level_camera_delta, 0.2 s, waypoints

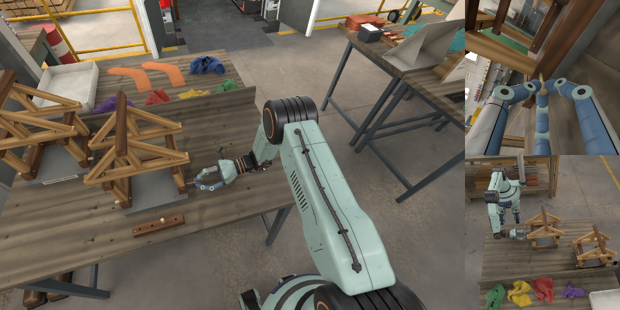R -130 698 409, -94 15 -30, 14 99 5, 7, tips 0 -10 147, 10 6 146, -10 6 146. Base. Head -17 53. Camera 1526, 0 80 61, 100 0 0

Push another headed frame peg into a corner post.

R491500498499499499493t499511495i486493492m514492492 B500500500 E500500
